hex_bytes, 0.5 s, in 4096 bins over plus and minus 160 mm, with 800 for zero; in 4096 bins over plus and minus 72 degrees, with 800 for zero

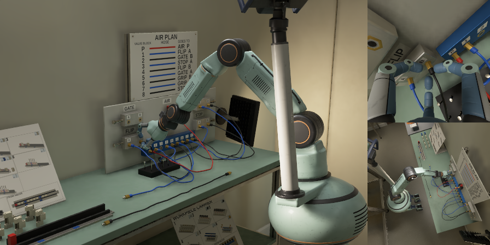R -173 537 2065, -61 59 54, 60 78 -17, 24, tips 0 -21 134, 17 10 133, -17 10 133. Base. Camera 659, 0 21 98, 100 -1 0

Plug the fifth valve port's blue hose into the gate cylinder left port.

4E48B1471732695674D608008237EE800800800800800800800800800
